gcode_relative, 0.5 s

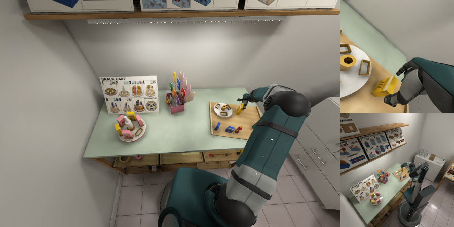R 738 -151 106, 0 -17 -99, 100 0 0, 43, tips 15 7 124, 16 87 126, 6 43 74. Base. Head 19 54. Camera 10 197 774, 56 19 -80, 33 -95 0

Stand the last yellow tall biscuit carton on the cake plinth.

G91 G1 X0.4 Y-0.3 Z-12.5 A0.0 B0.0 C0.0 S37.7
M100 (thumb) -0.2 5.6 0.1
M100 (index) -0.1 -4.3 0.8
